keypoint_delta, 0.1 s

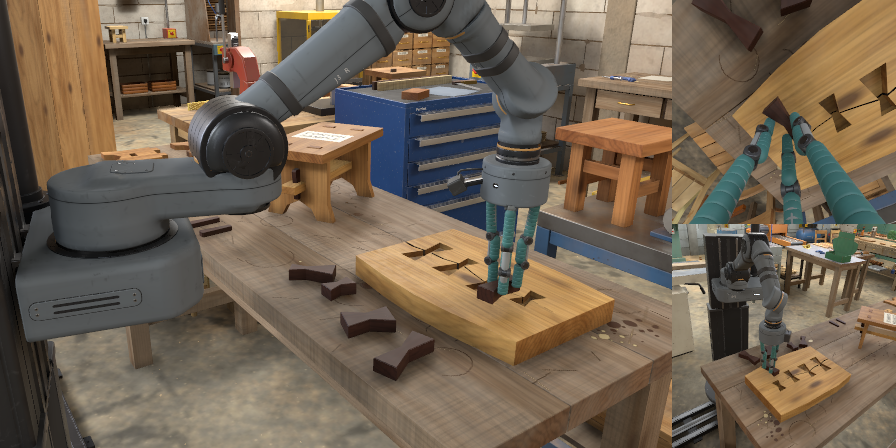R 271 438 917, -1 100 -1, -66 0 75, 28. Base. Camera 534, 0 35 94, 100 0 0

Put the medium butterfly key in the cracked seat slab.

R509502556492500506510500495 B500500500
